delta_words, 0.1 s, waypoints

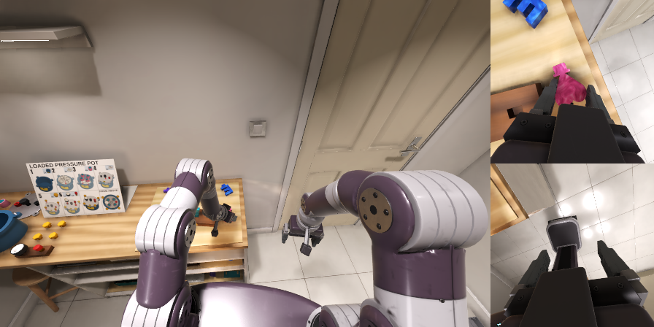R 191 632 272, 0 100 0, 99 0 -12, 94. L -81 822 479, 22 88 41, 88 0 -48, 56. Base. Camera 1688, 0 69 73, 100 0 0

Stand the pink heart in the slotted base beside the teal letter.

R near 1 tipaway 0 L left 21 up 64 near 8 ccw 8 tipright 4 close 10 B500499500
